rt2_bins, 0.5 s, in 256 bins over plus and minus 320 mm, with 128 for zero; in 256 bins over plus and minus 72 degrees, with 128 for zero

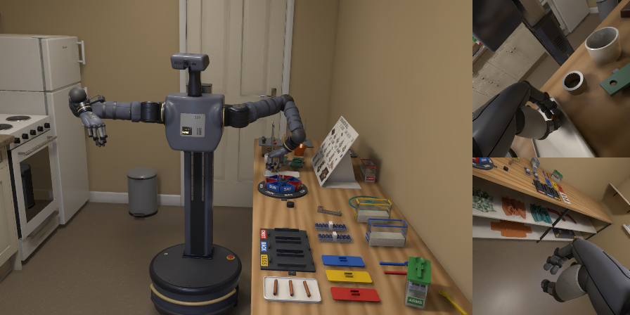R 479 -341 233, 2 6 -100, 62 78 6, 15, tips 15 32 124, 23 62 126, 7 62 125, -10 40 66, -22 39 59. L 88 420 20, -1 -4 -100, 24 97 -4, 4, tips 15 -38 125, 24 -56 126, 7 -58 126, -10 -40 63, -21 -40 57. Base. Camera 2255 336 744, -95 -5 -29, -6 100 3

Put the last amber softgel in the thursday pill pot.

0 128 128 128 128 128 128 214 128 128 128 128 128 128 128 128 128 128 128 128 128 128 128 129 128 139 128 128 128 255 128 128 128 128 129 128 128 128 128 128 128 127 128 128 127 128 128 128
